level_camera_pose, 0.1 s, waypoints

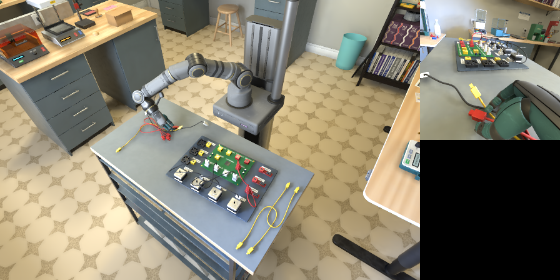R -234 886 922, 55 82 14, 25 0 -97, 9, tips 13 23 104, 13 54 105, 6 36 63. Base. Camera 1758, -4 73 68, 100 5 0
R441722481555582514525500403009t500500500i500500500m500500500 B500500500

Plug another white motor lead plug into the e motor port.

R443722481556582515525500403011i499506501 B500499500
